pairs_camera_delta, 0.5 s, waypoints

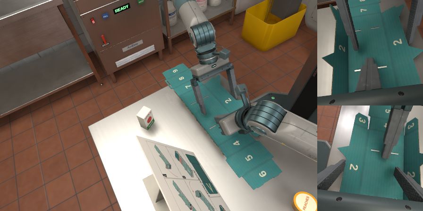R 227 -11 801, 33 86 40, -89 42 -19, 128. L 218 48 773, -17 7 98, 88 -44 18, 0. Camera 692, -14 -59 -80

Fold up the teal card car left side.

R: position x=-16 y=-3 z=-18 rotation rx=-0.3 ry=-0.1 rz=+0.6 | L: position x=+3 y=+7 z=+10 rotation rx=-0.5 ry=+0.8 rz=-0.4
